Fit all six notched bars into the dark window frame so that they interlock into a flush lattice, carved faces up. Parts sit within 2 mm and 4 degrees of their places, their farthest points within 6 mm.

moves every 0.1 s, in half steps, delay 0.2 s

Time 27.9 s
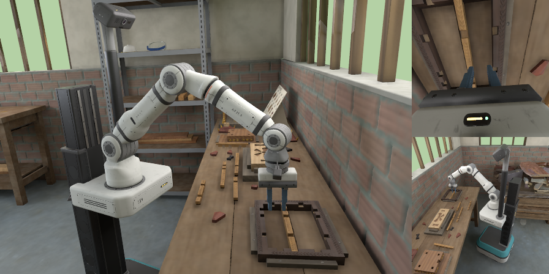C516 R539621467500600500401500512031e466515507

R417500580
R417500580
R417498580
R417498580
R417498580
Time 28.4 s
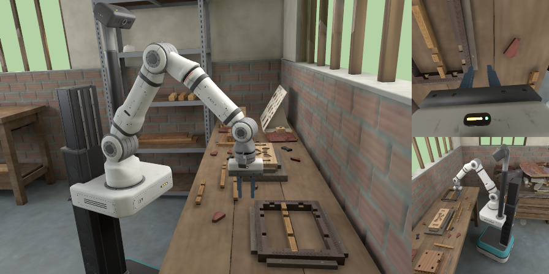C516 R520621486500600500401500512031e455503516

R417500580
R417500580
R417498578
R422498573
R431500565502498500500
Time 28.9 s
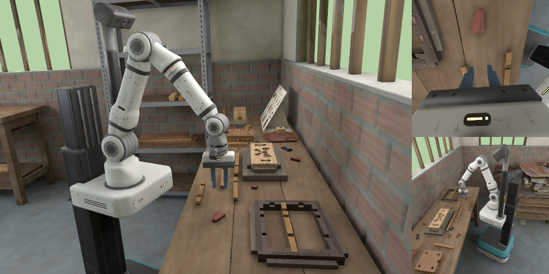C516 R496621509500600500401500512031e436492530

R448508552
R466514535
R481524520500500502500
R491528508
R498524502
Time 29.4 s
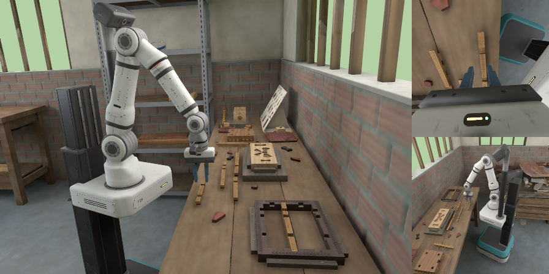C516 R482622523501600500401501512031e429489535

R500516500
hold
hold
hold
R500506500
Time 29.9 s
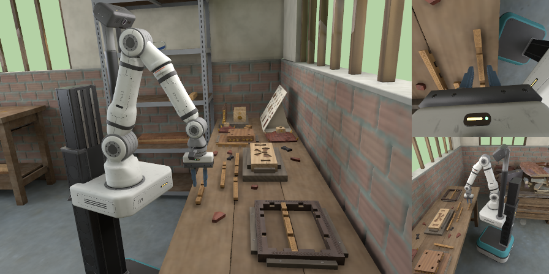C516 R482627523500600500401500512031e433490534

R500514498
R500524498
R500530498
R500532500
R500528500500500500470
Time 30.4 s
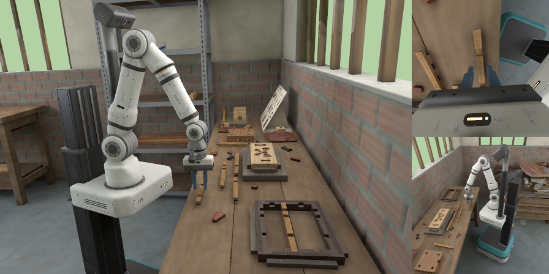C516 R482630523500600500401500512031e435491533

R500518500
R500510500
R500504500
R500502500
hold
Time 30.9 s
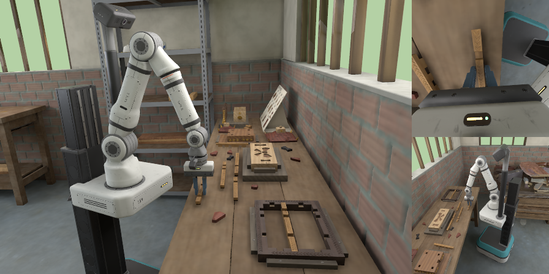C516 R482636523500600500401500512016e442494532

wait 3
R500494500
R500486500
R502466500500498500500
R503448495500496500500
R515436483500486500500
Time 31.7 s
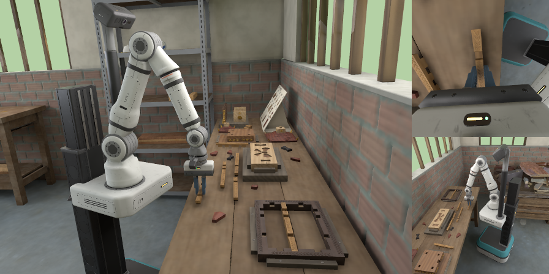C516 R482635523500600500401500512015e441493532

R527436469500476500500
R546450451500468500500
R558468437500464500500
R568486427500462500500
R570496424498462500500
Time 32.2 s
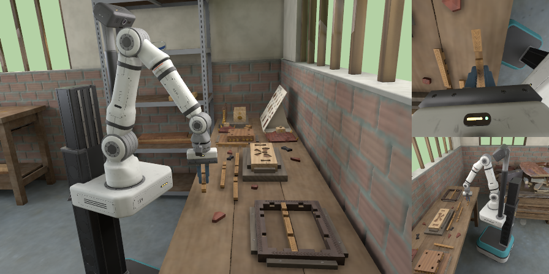C516 R487620517500600500400500496015e431490533

R571500422498462500500
R569500422500462500500
R569500422500462498500
R570500424500462498500
R572500424498462498500
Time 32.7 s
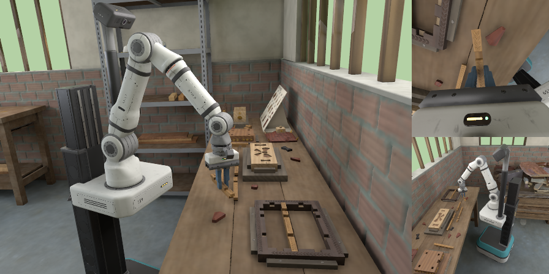C516 R506618495499600501408500460015e446497521

R572502424498462500500
R570500424500462500500
R570500424500462500500
R569500422500462498500
R569502422500460498500
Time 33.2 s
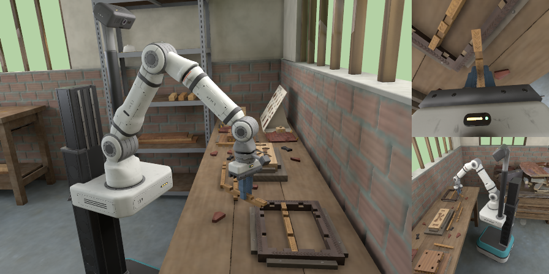C516 R523618478499600500425500434015e457506512

R570500424500460498500
R570500424498462500500
R566500429498462500500
R561502434500462498500
R552502442500462498500
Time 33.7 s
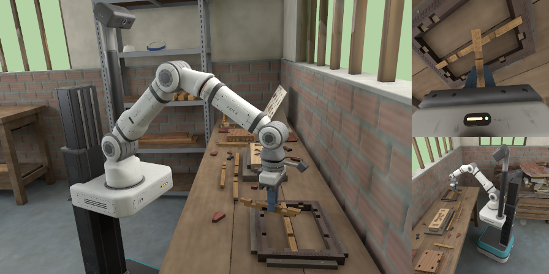C516 R543618456499600500456500410015e471525499

R544506451500464498500
R531516468498470500500
R521526480498478500500
R510528490
R505528495
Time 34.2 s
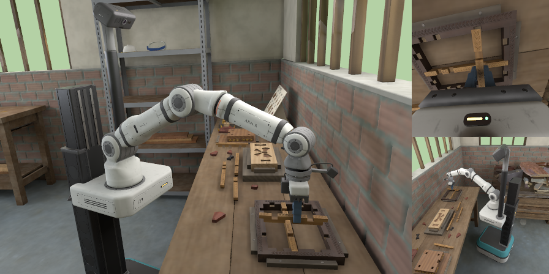C516 R553620444500600500483500401015e478539492

R500522498500500498500
R500516500
R500508500
hold
hold
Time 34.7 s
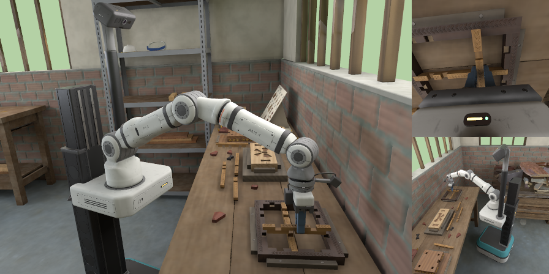C516 R555627442500600500488500401015e480543491

hold
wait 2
R498506500500500502500
R496514501
R496520503502500502500
R498520502
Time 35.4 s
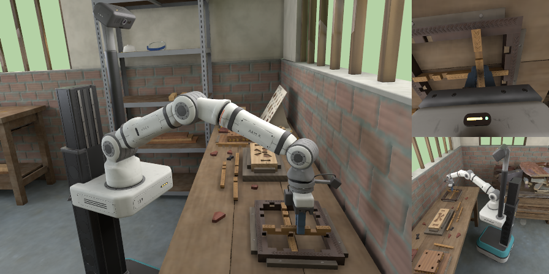C516 R555628442500600500488500401015e480545491

R498520500
R500522500
R500520502
R502516502
R500512500
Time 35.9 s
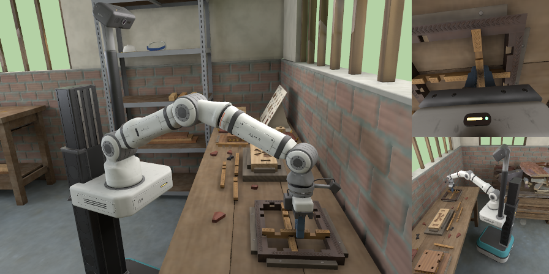C516 R555631442500600500488500401015e480546490

R497512496
R496512499
R494514503
R497514505
R499514506500500502500
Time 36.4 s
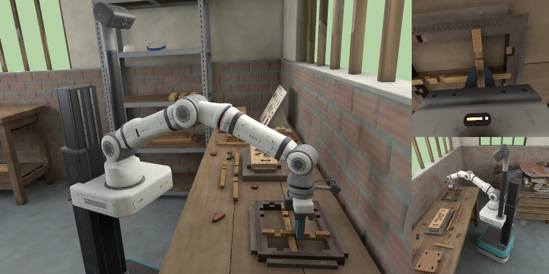C516 R555631442500600501488501401015e480546490

R503516504
R504516501
R500518498
R496522499
R496528499
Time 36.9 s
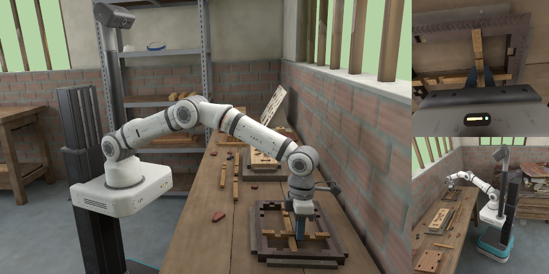C516 R555632442499600500488500401015e481547490

R498526500
R498524500
hold
hold
R498512500
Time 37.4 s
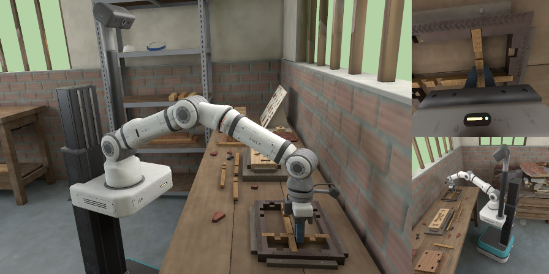C516 R555634442500600500488500401015e481547490

R498504500500500502515
R498502500
hold
R500500500
hold
hold
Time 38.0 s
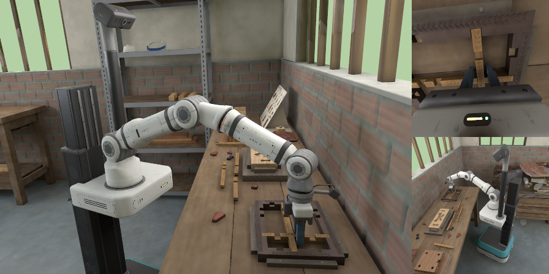C516 R554635442499600500488500401030e481547490

R500498500
R500492500
R498484502
R497464507500496500500
R493448516500490500500
R484440537500480500500
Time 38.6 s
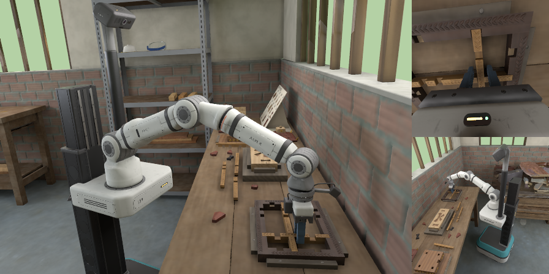C516 R554633442499600500488500401030e481546490

R475446562500470500500
R466464583500464500500
R461484597502462500500
R458496603502460500500
R456496605500462500500
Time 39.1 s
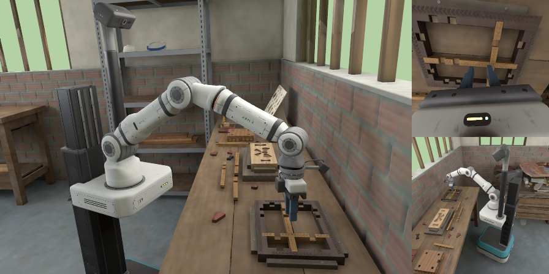C516 R549621457500600500511500401030e473526501

R454498606500462500500
R456498605500462502500
R458500605502462502500
R458498605502462500500
R456498605500460500500
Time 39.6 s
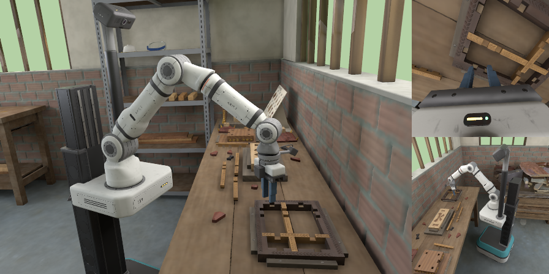C516 R538620484499600500544500410030e465511515

R456498605500460500500
R456500605500462500500
R456500604502462500500
R456498605502462502500
R458498605500462502500
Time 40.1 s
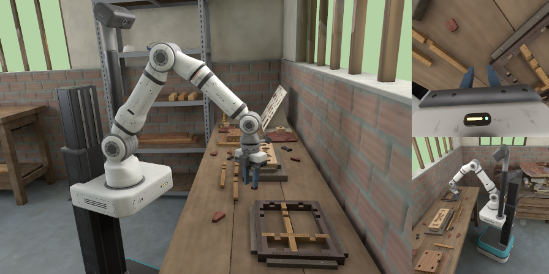C516 R528620508500600500570500429030e458503526

R458500605500462500500
R456500605502462500500
R456500604502462500500
R458498603500462500500
R461498597500462500500
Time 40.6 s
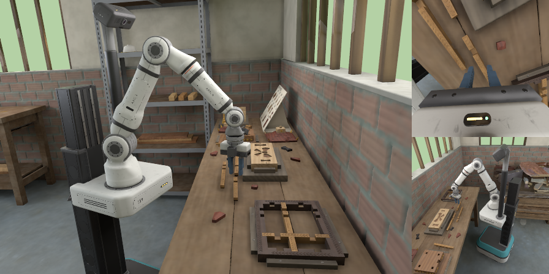C516 R515620538500600500592500460030e449497541

R465502586502464502500
R473508564502472502500
R482516544500482500500
R490524524500492500500
R497528509
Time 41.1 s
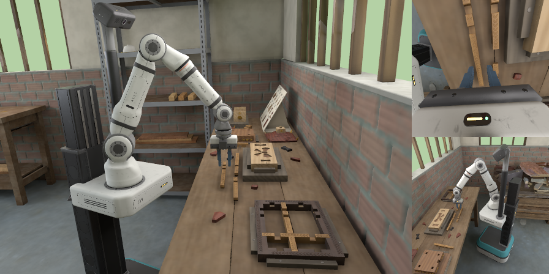C516 R507621559500600500599500487030e445495548

R500524500
R500514500
R498506500
hold
hold
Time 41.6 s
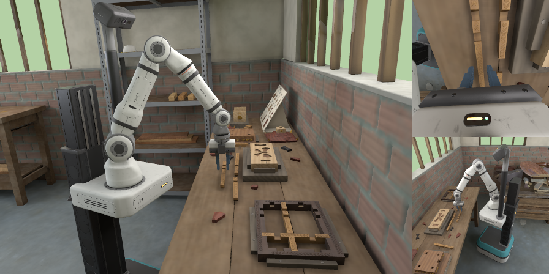C516 R506627562500600500600500491030e448497550

hold
R500506500
R500514500
R500524500
R500530500
R500530498
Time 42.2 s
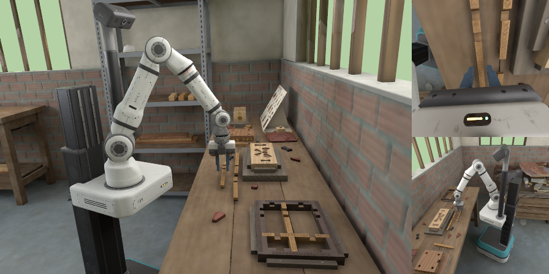C516 R506628562500600500600500490030e449497550

R500526500500500500470
R500518500
R500512500
hold
hold
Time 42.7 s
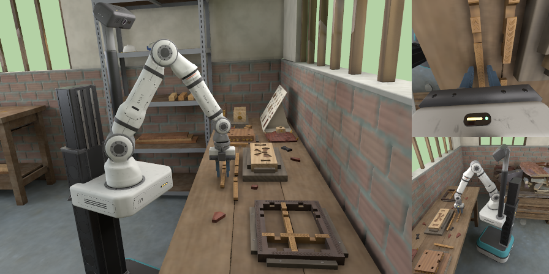C516 R506635562500600500600500490025e455501551

hold
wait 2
R500494500
R500482500
R502462498
R503444491
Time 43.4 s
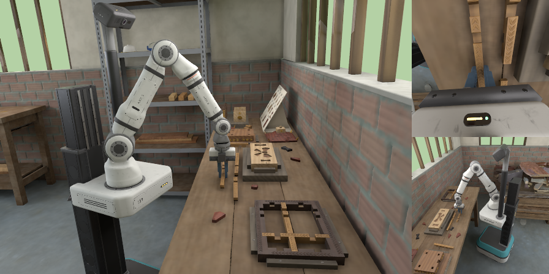C516 R506635562500600500600500490016e455501551

R509434472
R515434450
R525452424
R532472405500502500500
R535488392
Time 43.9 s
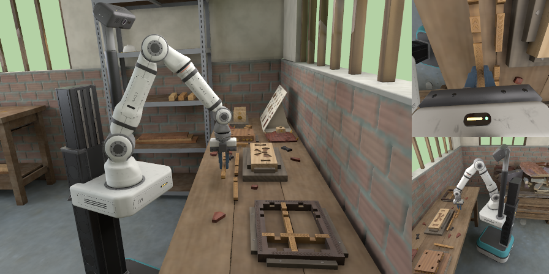C516 R508621554500600500600500490016e445495545

R537496388
R537500388
R537502388
R537502388
R537500388
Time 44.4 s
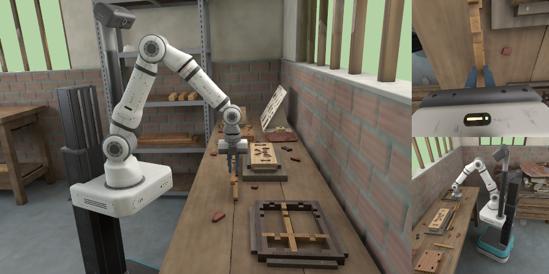C516 R517618527500600501599501490016e450498533

R535500388
R535500388
R537502388
R537500390500502498500
R537500390
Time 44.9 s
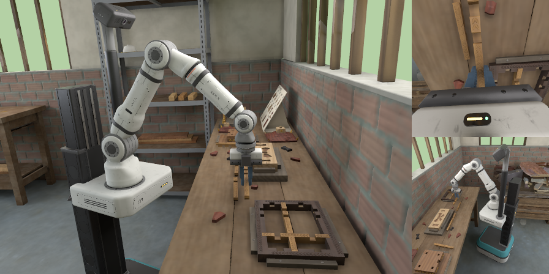C516 R526618498500600501599500490016e458504520

R535500390
R535502392498500500500
R532502399
R529502411
R525504424
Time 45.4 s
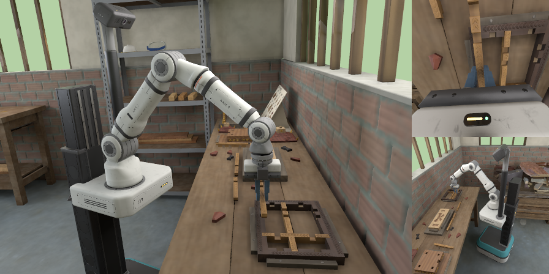C516 R535618469500600501599500489016e465515506

R518514444500502500500
R512524463
R506530479
R503528491
R502524498
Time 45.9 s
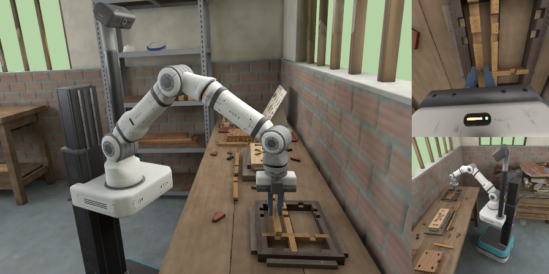C516 R540621454500600501599501488016e469523499

R500518500
hold
R498504500
hold
hold
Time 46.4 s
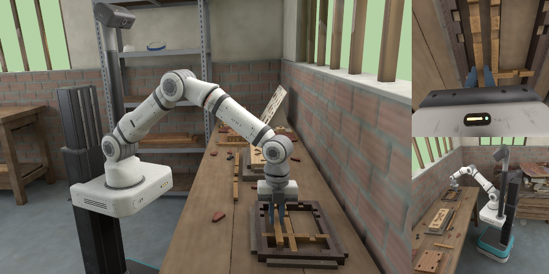C516 R540627453500600500599500488016e471526497

R500500502
hold
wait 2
R500508502500500498500
R500516502498500498500
R500520502
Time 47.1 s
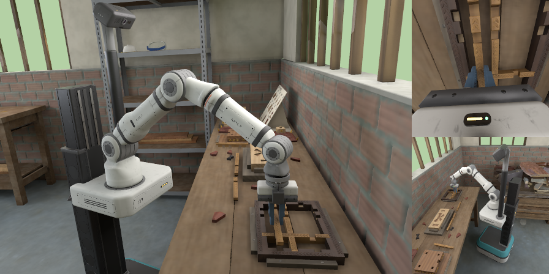C516 R541628453500600500599500488016e471526497

R500518502
R500518502
R500518502
R501514504
R501512504
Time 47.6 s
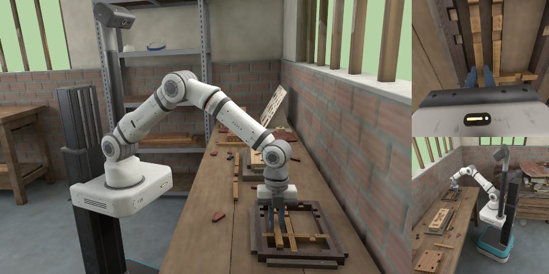C516 R541631453500600499599500488016e472528497

R497510505
R496510503
R498510498
R501510496
R504508497
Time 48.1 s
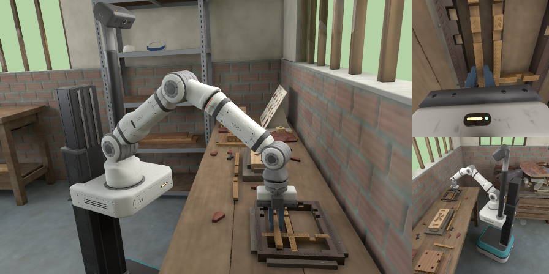C516 R540632453500600499599499488016e472528497

R506508501
R505510503
R501512506
R498516502
R496522501
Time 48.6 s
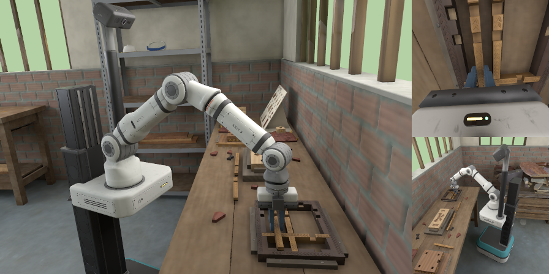C516 R541633453501600500599499488016e473528496

R498526500
R498524500
hold
hold
R498512500
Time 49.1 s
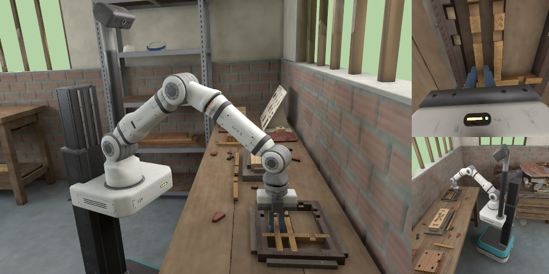C516 R541635453501600500599499488016e473529496

R498504500500500502515
R498502500
hold
hold
hold
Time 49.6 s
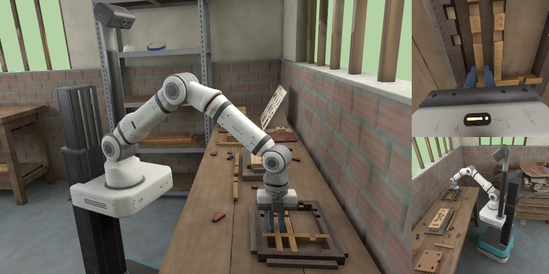C516 R540635453500600500599500488025e473529496

hold
R500498500
R500492500
R500484502
R499464506
R495448517
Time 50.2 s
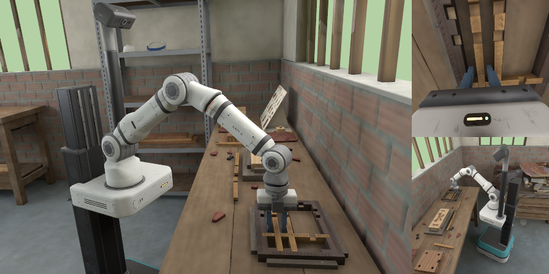C516 R540633453500600500599500488031e473528496

R489440539
R481448562500498500500
R473466586
R468484601
R467494608
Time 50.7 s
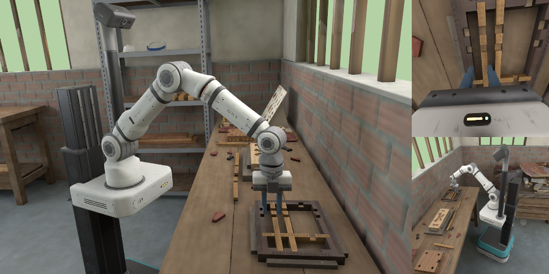C516 R537621465501600499599499489031e467517505

R467498610
R467500610500498500500
R465500610
R465498610
R467498610502498502500
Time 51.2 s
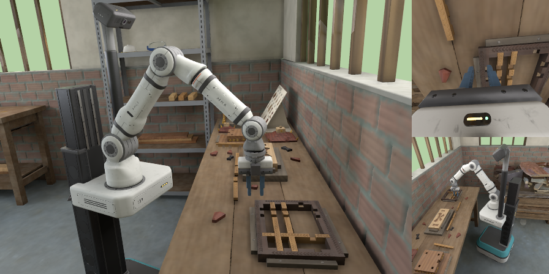C516 R528621494501600499599499489031e459506520

R467500608
R469500607
R469498601
R472500590
R478506567
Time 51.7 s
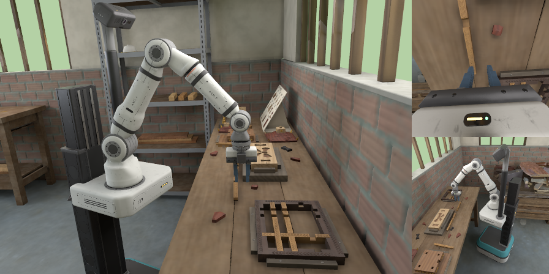C516 R520621521500600499600500490031e453499532

R486514545502498500500
R494522523
R496528511
R499524504
R500514500
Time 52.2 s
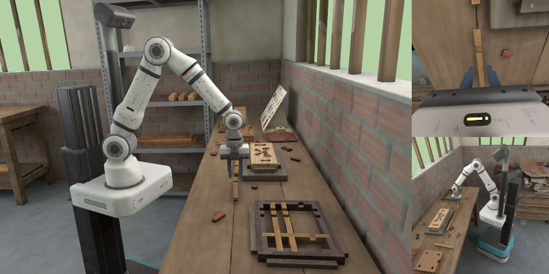C516 R517624532500600500600500491031e452499537

R500506500
hold
hold
hold
R500506500
R500514500
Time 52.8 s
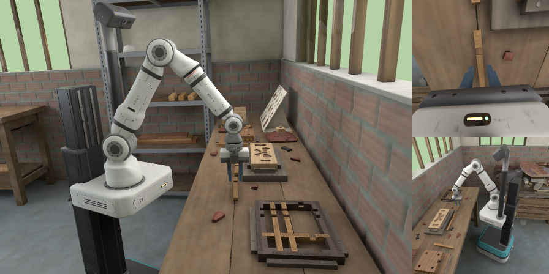C516 R517627532500600500600500491031e454500537

R500524500
R500530500
R500530500
R500526500500500500470
R500518500
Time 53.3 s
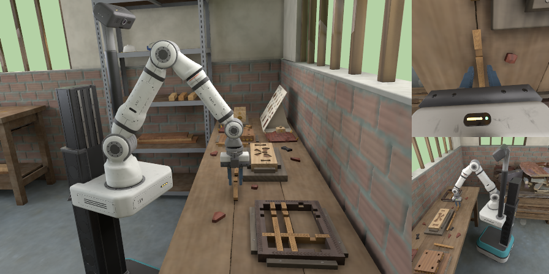C516 R517633532500600500600500491031e458502536

R500512500
hold
hold
hold
hold
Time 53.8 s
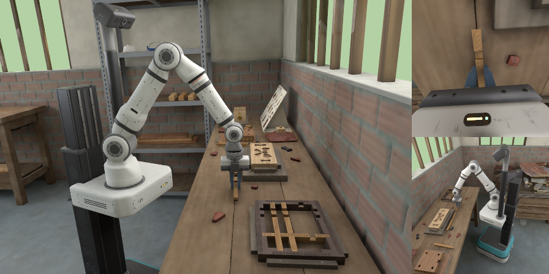C516 R517635532500600500600500491016e460504536

R500496500
R500486500
R500464498500502500500
R501446496500506500500
R508438488500514500500
R518442478500524500500
R528458466500532500500
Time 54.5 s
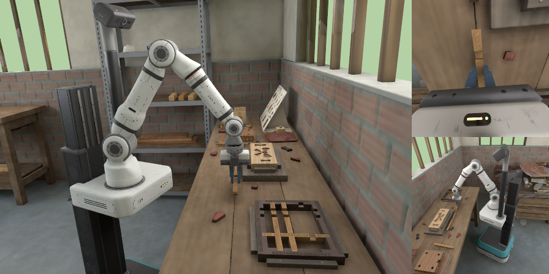C516 R517628532500600500599500488016e456501536

R533478457500538500500
R538492452500538500500
R539498448500540500500
R539500448500540500500
R539502448500538500500
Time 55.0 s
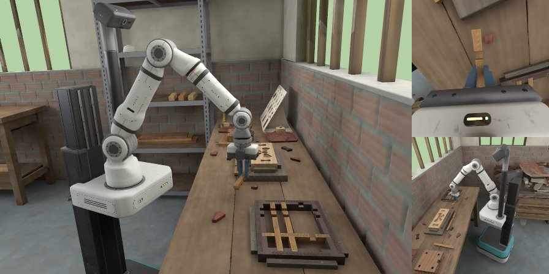C516 R526620521500600500590500456016e456501532

R540500450498538500500
R540500450498538500500
R539500448500540500500
R539500448500540500500
R539500448500540500500
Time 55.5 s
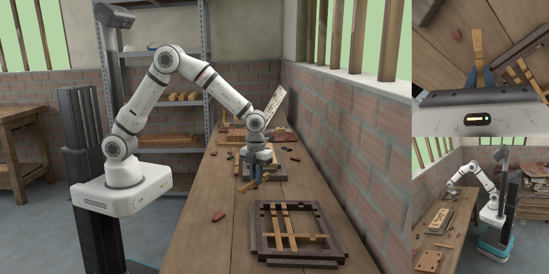C516 R536620507500600500569500428016e464507525

R540500450500538498500
R540500450500538498500
R540498450500538500500
R540500450500538500500
R539500448500540500500
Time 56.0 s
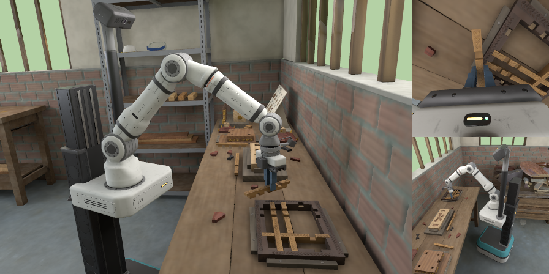C516 R547620494500600500540500408016e471515518

R538500450498540500500
R535500455498538500500
R530500462500538498500
R525500469500538498500
R518506476500532500500
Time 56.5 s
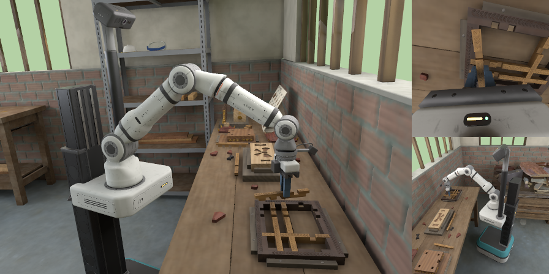C516 R555620483499600500509500400016e476522513

R514514485500522500500
R506520491500512500500
R501522496
R500522500
R500520502
